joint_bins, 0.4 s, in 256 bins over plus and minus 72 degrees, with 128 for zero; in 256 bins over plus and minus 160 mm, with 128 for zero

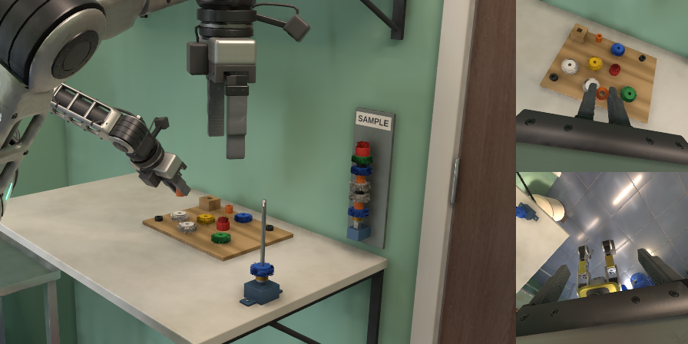R joints 152 25 -120 85 -37 99 -131, 382 -128 1226, 0 0 -100, 0 -100 0, 110. L joints 12 110 -28 124 48 -56 -91, 411 500 967, 55 44 -71, 62 -78 -1, 19. Torso joints 378. Base. Camera 225 -895 1402, 24 93 -27, 97 -25 3

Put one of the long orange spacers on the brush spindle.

128 128 128 128 128 128 128 255 103 120 175 134 141 117 109 0 128 128 128 128
